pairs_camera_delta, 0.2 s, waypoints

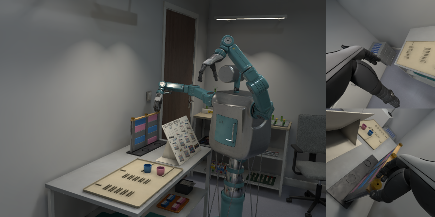R -42 10 2455, -4 98 18, -40 15 -90, 36, tips 15 21 124, 21 72 125, 4 72 125. L 244 -159 1569, -3 98 19, 84 -7 54, 96, tips 15 12 123, 21 -106 124, 4 -106 125. Base. Camera 750, 4 -98 -18

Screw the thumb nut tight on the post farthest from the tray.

R: position x=+0 y=+1 z=+2 rotation rx=+1.5 ry=-22.6 rz=-4.2 grip=+1 thumb thumb_x=+0 thumb_y=-1 thumb_z=+0 index index_x=+0 index_y=+1 index_z=+0 middle middle_x=+0 middle_y=+0 middle_z=+0 | L: position x=+0 y=+0 z=+0 | base forward=+0 left=+0 turn_left=+0.0
